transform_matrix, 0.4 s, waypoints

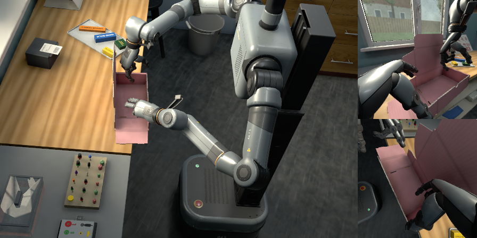R 492 -140 882, -45 -25 -86, 72 47 -51, 49, tips 17 2 124, 28 91 125, 6 44 75, -13 40 67. L 462 67 875, 12 -62 -78, -95 15 -26, 96, tips 17 16 121, 29 -106 123, 6 -105 126, -12 -32 90. Base. Camera 446 1205 2095, -8 -67 -74, -99 -1 11
right matrix: -0.535 0.718 -0.446 0.492 0.844 0.475 -0.248 -0.140 0.034 -0.510 -0.860 0.882; gripper: 0.049; thumb: 0.017 0.002 0.124; index: 0.028 0.091 0.125; middle: 0.006 0.044 0.075; ring: -0.013 0.040 0.067
left matrix: -0.275 -0.954 0.115 0.462 -0.770 0.147 -0.621 0.067 0.576 -0.260 -0.775 0.875; gripper: 0.096; thumb: 0.017 0.016 0.121; index: 0.029 -0.106 0.123; middle: 0.006 -0.105 0.126; ring: -0.012 -0.032 0.090
base: 0.000 0.000 0.000

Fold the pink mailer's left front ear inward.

right matrix: -0.557 0.715 -0.423 0.500 0.830 0.484 -0.277 -0.139 0.007 -0.505 -0.863 0.834; thumb: 0.016 0.002 0.124; index: 0.027 0.091 0.125; ring: -0.013 0.040 0.066
left matrix: -0.273 -0.955 0.114 0.463 -0.771 0.147 -0.620 0.066 0.575 -0.257 -0.777 0.875; index: 0.029 -0.106 0.124; middle: 0.006 -0.105 0.125; ring: -0.012 -0.032 0.089
base: 0.000 0.000 -0.001
